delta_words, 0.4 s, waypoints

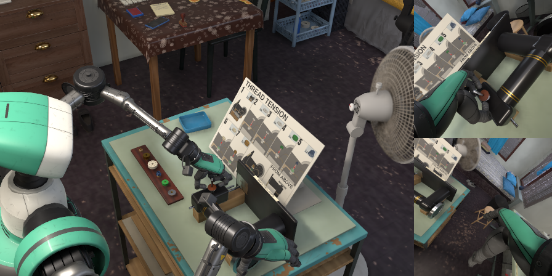R 122 872 613, 0 100 0, 87 0 50, 96, tips 15 -12 123, 21 106 124, 4 106 125, -13 107 122, -28 104 102. L 21 1103 1059, 0 100 0, -98 0 -18, 21, tips 16 -22 107, 17 -73 107, 6 -43 75, -10 -40 66, -21 -39 60. Base. Camera 1222, 0 65 76, 100 0 0

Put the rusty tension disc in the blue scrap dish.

R right 0 L right 1 close 18t501489500i501512501m500501499l501500500 B500500500
